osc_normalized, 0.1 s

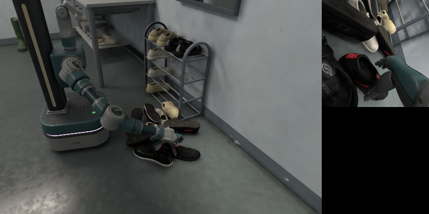R 612 -346 64, 30 -13 -94, 39 92 -1, 96, tips 15 -9 124, 21 101 126, 4 104 125, -13 103 122, -28 102 103. Base. Camera 274 -1282 1057, 20 80 -57, 97 -22 2

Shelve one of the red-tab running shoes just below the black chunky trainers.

[0.008, -0.008, -0.033, 0.000, 0.000, 0.000, -0.99, 0.000, 0.000, 0.000, 0.000, 0.000, 0.000, 0.000, 0.000, 0.000, 0.000, 0.000, 0.000, 0.000, 0.000, 0.000, 0.000, 0.000, 0.000]
